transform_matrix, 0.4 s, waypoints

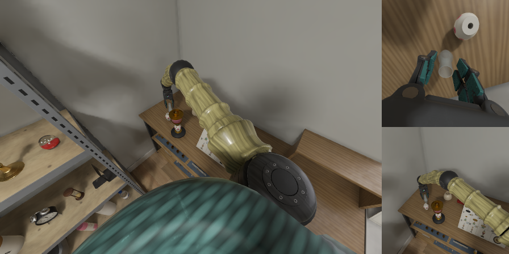R 963 -473 101, 0 0 -100, 49 87 0, 48. Base. Head -39 50. Camera 111 -49 880, 50 -40 -76, -62 -78 0
matrix: -0.870 0.493 0.005 0.963 0.493 0.870 0.001 -0.473 -0.003 0.004 -1.000 0.101; gripper: 0.048
base: 0.000 0.000 0.000
head: -0.673 0.868

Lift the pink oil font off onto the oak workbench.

matrix: -0.870 0.493 0.004 0.961 0.493 0.870 0.001 -0.473 -0.003 0.003 -1.000 0.125
head: -0.672 0.867
